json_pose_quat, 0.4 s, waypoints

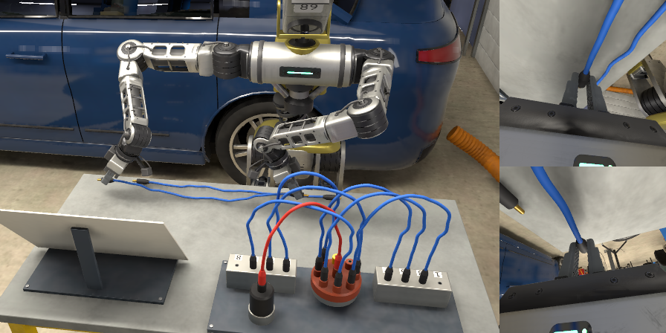R 271 -571 60, -5 -59 -80, 100 -9 1, 15. L 275 15 59, -4 47 -88, -100 -9 0, 15. Base. Camera 1454 17 970, -81 -10 -57, -12 99 0
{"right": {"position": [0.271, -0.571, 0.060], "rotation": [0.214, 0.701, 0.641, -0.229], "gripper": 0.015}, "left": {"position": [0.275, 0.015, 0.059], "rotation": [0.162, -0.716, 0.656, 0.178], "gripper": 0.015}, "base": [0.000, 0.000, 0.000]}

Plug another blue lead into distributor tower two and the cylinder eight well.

{"right": {"position": [0.315, -0.500, 0.114], "rotation": [0.089, 0.802, 0.577, -0.125], "gripper": 0.000}, "left": {"position": [0.318, 0.055, 0.114], "rotation": [0.041, -0.830, 0.552, 0.069], "gripper": 0.000}}
